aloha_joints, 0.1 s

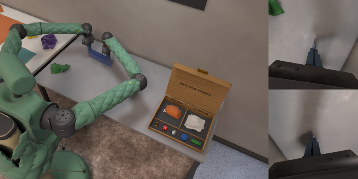R joints 84 29 -84 87 -96 92 -25, 872 -69 928, 0 0 -100, -99 13 0, 2. L joints 95 32 -100 84 -86 82 -45, 897 132 928, 0 0 -100, 99 -12 0, 2. Torso joints 623. Base. Camera -353 -814 2258, 58 23 -78, 42 -91 4
[1.656, 0.557, -1.750, 1.472, -1.495, 1.437, -0.793, 0.02, 1.467, 0.502, -1.467, 1.512, -1.674, 1.612, -0.442, 0.02, 0.623, 0.000, 0.000, 0.000]

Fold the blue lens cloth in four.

[1.656, 0.557, -1.750, 1.471, -1.495, 1.437, -0.793, 0.00, 1.467, 0.502, -1.467, 1.512, -1.674, 1.612, -0.442, 0.00, 0.623, 0.000, 0.000, 0.000]
